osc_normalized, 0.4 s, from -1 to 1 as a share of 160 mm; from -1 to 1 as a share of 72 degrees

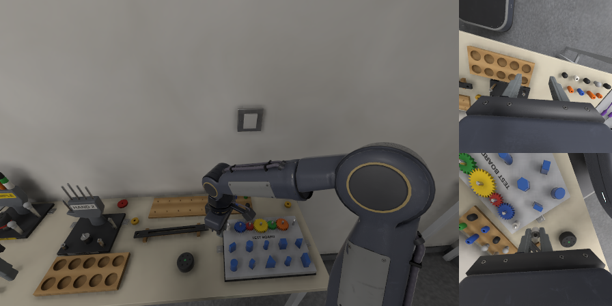R 389 -13 102, 0 0 -100, -87 50 0, 16. L 286 534 152, 0 0 -100, -15 99 0, 57. Base. Camera 58 -6 659, 79 -8 -60, -9 -100 0

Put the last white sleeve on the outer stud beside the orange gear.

[0.105, -0.669, 0.016, 0.000, 0.001, 0.037, 0.99, 0.000, 0.000, 0.000, 0.000, 0.000, 0.000, -0.04, 0.000, 0.000, 0.000]
